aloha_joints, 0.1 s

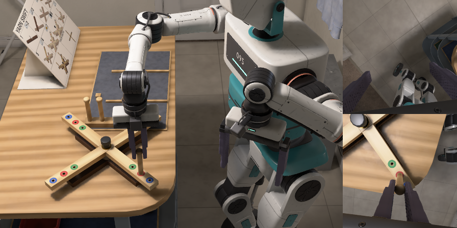R joints 98 1 -92 68 -81 89 -5, 497 54 142, 1 5 -100, -95 31 0, 20. L joints 169 73 -132 111 -60 115 -102, 309 391 321, 0 0 -100, 67 -74 0, 128. Torso joints 380. Base. Camera 789 1193 1287, -25 -72 -65, -94 35 -3
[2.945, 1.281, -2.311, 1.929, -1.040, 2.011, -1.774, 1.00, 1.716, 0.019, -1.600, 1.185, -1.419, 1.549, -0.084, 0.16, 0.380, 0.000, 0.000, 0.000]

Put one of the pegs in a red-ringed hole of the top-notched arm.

[2.945, 1.281, -2.311, 1.929, -1.040, 2.011, -1.774, 1.00, 1.717, 0.019, -1.602, 1.187, -1.422, 1.548, -0.083, 0.25, 0.380, 0.000, 0.000, 0.000]
